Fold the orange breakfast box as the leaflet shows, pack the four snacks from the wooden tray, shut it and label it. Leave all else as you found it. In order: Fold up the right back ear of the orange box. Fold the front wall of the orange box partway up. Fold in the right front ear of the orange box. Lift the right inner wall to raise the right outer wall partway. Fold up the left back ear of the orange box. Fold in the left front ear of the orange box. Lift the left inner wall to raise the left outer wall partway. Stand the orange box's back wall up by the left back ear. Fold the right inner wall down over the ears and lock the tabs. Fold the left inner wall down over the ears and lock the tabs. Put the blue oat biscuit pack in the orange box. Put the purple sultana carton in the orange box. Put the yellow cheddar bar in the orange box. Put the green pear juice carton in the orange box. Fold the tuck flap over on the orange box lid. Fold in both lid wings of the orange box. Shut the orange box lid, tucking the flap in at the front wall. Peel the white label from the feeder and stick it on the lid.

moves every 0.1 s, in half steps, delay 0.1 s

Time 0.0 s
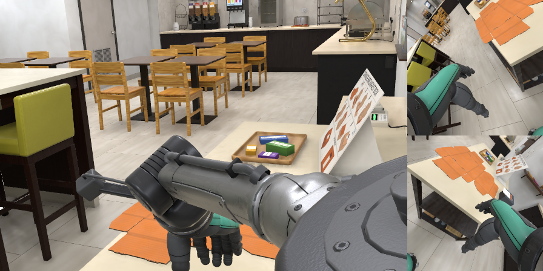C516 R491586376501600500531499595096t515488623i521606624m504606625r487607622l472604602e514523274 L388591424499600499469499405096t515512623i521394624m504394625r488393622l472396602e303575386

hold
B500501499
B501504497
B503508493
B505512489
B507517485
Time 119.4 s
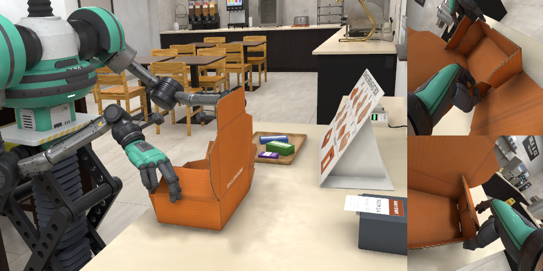C516 R469603485515597482562477425086t514496624i523597626m506597625r490540566l479539560e367592507 L512613530515598485536509593000t519463606i519449607m507455562r490457556l478458551e466570624

R509502510502516502500t502502501e527498486 Lt501482490i504518485
R514502513502524502500e539496486
R518502515500528500500t503502501e546496492
R517500517500530500500e545496508
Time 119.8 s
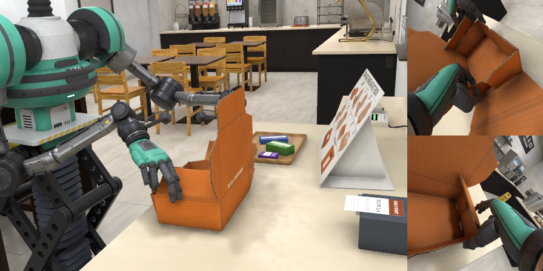C516 R471604487511598481550478417086t515496624i524598625m506597625r490540566l479539560e374591504 L512613530515598485536509593000t519464606i520449607m507455562r490457556l478458551e466570624

R517500519498528500500
R517498519498522500500
R515500519498516500500i502497500
R512500514
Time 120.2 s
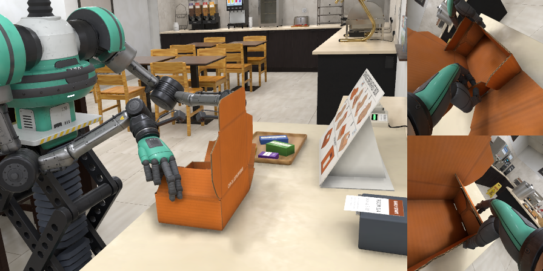C516 R473603489508597478536477410088t514497625i523602624m506597625r490540566l479539560e381591508 L512613530515598485536509593000t519464606i520449607m507455562r490457556l478458551e466570624

Ri503493501
hold
R505500505t504500501i503493502
Rt504500500i503492502
R506500503498500498500
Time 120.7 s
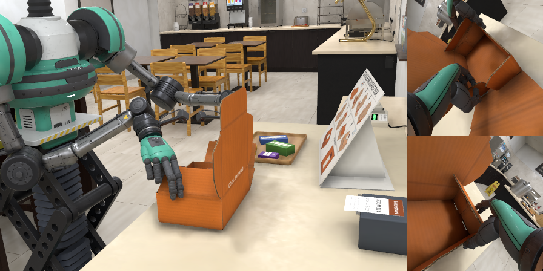C516 R473603490508597478535477409088t514496625i524600625m506597625r490540566l479539560e382590509 L512613530515598485536509593000t519464606i520449607m507455562r490457556l478458551e466570625

R506500499494502497500i502491502
R506500499492502497500
R506500501490500496500i501492501
R507500507492498497500t504503501
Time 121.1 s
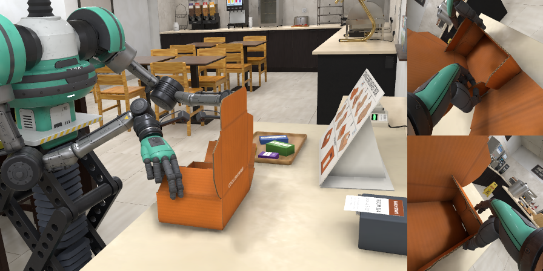C516 R474603489509596474533472410088t514494624i524597626m506597625r490540566l479539560e381590509 L512613530515598485536509593000t519464606i520449607m507455562r490457556l478458551e466570625

R508500513492498497500t504504501
R511500520496496497500 Li504517486
R514504525500496500500t505504501e511498498
R518508527506494501500e515496492
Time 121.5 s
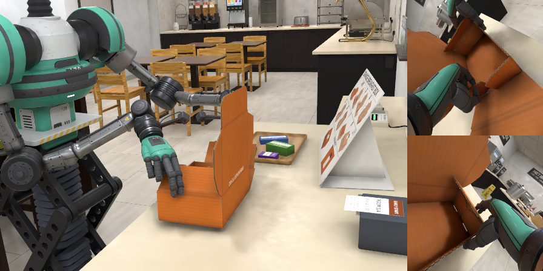C516 R474603491510595472533470411088t514496624i522600625m506597625r490540566l479539560e382590509 L512613530515598485536509593000t519464606i519449607m507455562r490457556l478458551e466570625

R520512528511496504500e519496493
R518514525519496507500i504489502e521494495 L494520501t502479487i504517488
R519514521525494508500i504487503e524494490
R519516521527492509500i505485503e520494489
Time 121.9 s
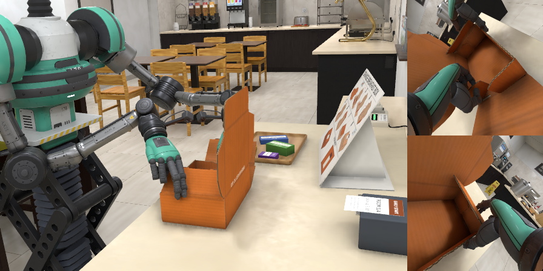C516 R476605495506598482534481408089t514496624i521605623m506597625r490540566l479539560e386589506 L512613531515598485536509593000t520465607i519449607m507455562r490457556l478458550e466570625

R517520519527490511500i505482504e520494491
R515520519523490510500t506502500i507478504e515494492
R513516518i507475505
Rt507502501i508472505m501499500
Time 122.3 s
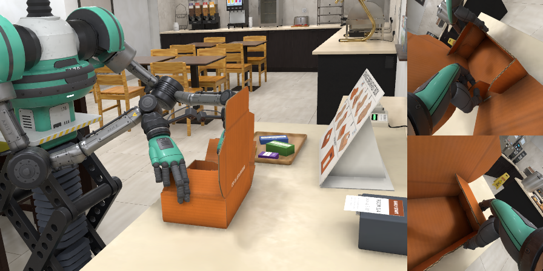C516 R477606495503600493536492407092t514496624i519608622m506598625r490540566l479539560e388588504 L512613531516598485536509593000t520465607i519449608m507455562r490457556l478458550e466570625

R511516520507492505500i508470505
Rt507503501i508468505
R511516518i507466504m501499500
R510514514t507504501i507464504
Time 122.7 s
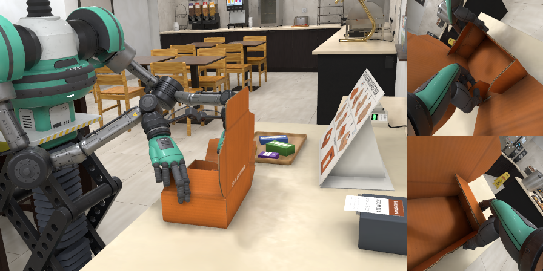C516 R477606495503600493535493407092t514495624i520607622m506598625r490540566l479539560e389588504 L512613531516598485536509593000t520465607i519449608m507455562r490457556l478458550e466570625

R509514510506490503500t507504501i507463504m501499500
R507512505504488503500t507506501i506463503
R506510501i505463503m499500500
R504510499503488505500t505509501i505464502m499500500
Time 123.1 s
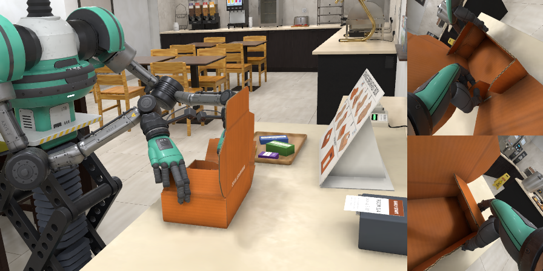C516 R477606493504600492537491408093t517491623i523600625m507597625r490540566l479539560e387589503 L512613531516598485536509593000t520465607i519449608m507455562r490457556l478458550e466570625

R503510496502490502500t504511502
R503510494502490502500t503512502
R501508492502490502500t502513502
R502508490502492502500t502514502
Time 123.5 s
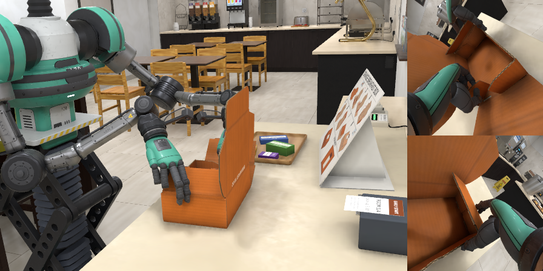C516 R476606491504599491540490409087t517492623i527591626m506597625r490540566l479539560e385589500 L512613531515598485536509593000t520465607i519449608m507455562r490457556l478458550e466570625

R502506490500494502500t502514502i500476499
R500504490500494502500i499480499
R500504490t502513502i498484499
R499504492t502513502i498488500
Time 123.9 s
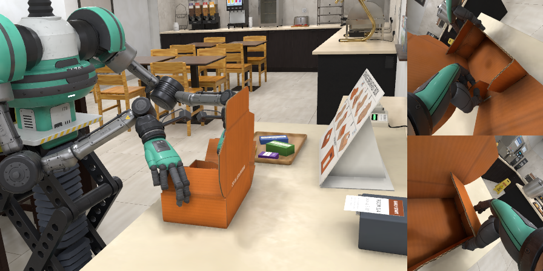C516 R476606488504599490543489410079t517496624i528582627m506597625r490540566l479539560e384589499 L512613531515598485536509593000t520465607i519449608m507455562r490457556l478458550e466570625

R501502496500498500500t501512502i498494500
Ri498498500
Ri498501500
Rt501508501i499503500
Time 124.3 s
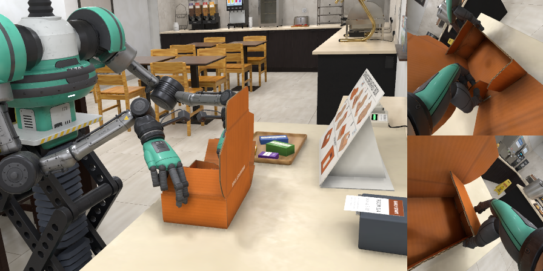C516 R475606488504599490544489411075t516500625i526583627m506597625r490540566l479539560e383589498 L512613531515598485536509593000t520465607i519449608m507455562r490457556l478458550e466570625

Ri500505500
Rt501505501i500506500
Rt501503501i499507499
R503502496t500495499i495506498m498496500
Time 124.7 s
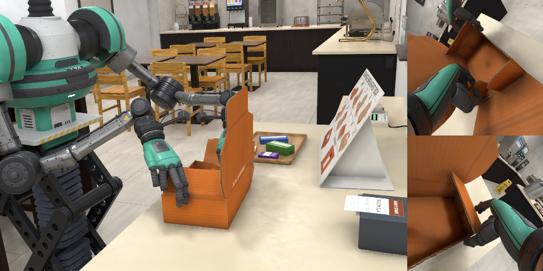C516 R475606488504599490544489411076t515502626i526590627m506597625r490540566l479539560e383589498 L512613531515598485536509593000t520465607i519449607m507455562r490457556l478458550e466570625

Rt500492498i495505499m498487500
Rt501495498
Rt502499499i499502500
hold
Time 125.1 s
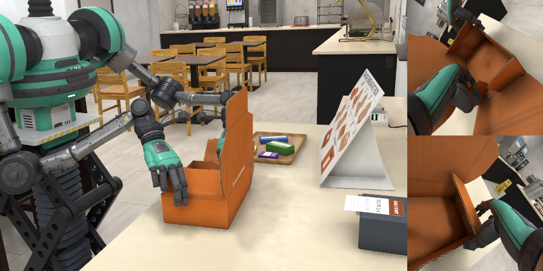C516 R475606488504599490544489411079t514496623i521596626m504584625r490540566l479539560e383589498 L512613531515598485536509593000t520465607i519449608m507455562r490457556l478458550e466570625

hold
Rt502499500
Rt502499501
Rt502501502
Rt502505502
Rt502508502
